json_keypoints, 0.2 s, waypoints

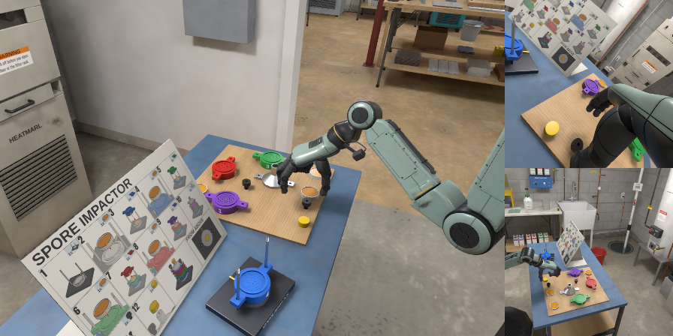R 463 179 889, 0 1 -100, 59 81 0, 89, tips 19 2 149, 30 110 150, 8 110 150, -13 48 80. Base. Camera -191 699 1520, 72 -39 -57, -46 -89 3
{"arm": {"points": [462.9, 177.6, 1009.4, 430.8, 134.6, 889.1, 494.6, 222.5, 889.7], "thumb": [19.4, 2.1, 148.7], "index": [30.5, 109.7, 149.9], "middle": [7.9, 109.8, 149.7], "ring": [-13.4, 48.1, 79.9]}, "base": [0.0, 0.0, 0.000]}

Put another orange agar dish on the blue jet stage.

{"arm": {"points": [507.7, 119.5, 994.0, 478.5, 73.6, 874.0, 537.5, 164.6, 873.9], "thumb": [20.4, 1.7, 148.7], "index": [30.2, 110.1, 149.9], "middle": [7.9, 109.9, 149.7], "ring": [-13.4, 48.1, 79.2]}, "base": [-1.0, 0.0, 0.000]}
